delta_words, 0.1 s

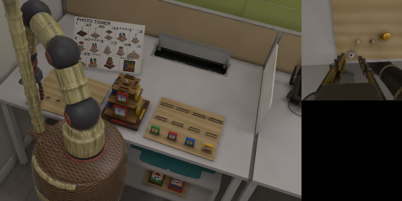R -481 1382 1278, 1 100 -1, 95 -1 -31, 45. Base. Camera 1454, 7 73 68, 100 -9 0

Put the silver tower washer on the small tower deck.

R down 4 away 1 tipaway 0 B500500500
